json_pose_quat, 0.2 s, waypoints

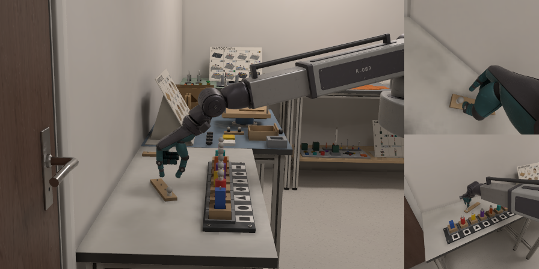R 758 146 75, 1 0 -100, 100 0 1, 12, tips 14 25 122, 15 69 123, 6 36 87, -9 31 78, -18 32 70. Base. Camera 626 1568 504, 3 -98 -22, -100 -3 2
{"arm": {"position": [0.758, 0.146, 0.075], "rotation": [0.004, 0.706, 0.708, 0.002], "gripper": 0.012, "thumb": [0.014, 0.025, 0.122], "index": [0.015, 0.069, 0.123], "middle": [0.006, 0.036, 0.087], "ring": [-0.009, 0.031, 0.078], "little": [-0.018, 0.032, 0.070]}, "base": [0.000, 0.000, 0.000]}

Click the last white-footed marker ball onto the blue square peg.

{"arm": {"position": [0.758, 0.145, 0.065], "thumb": [0.015, 0.026, 0.122], "index": [0.015, 0.070, 0.123]}}
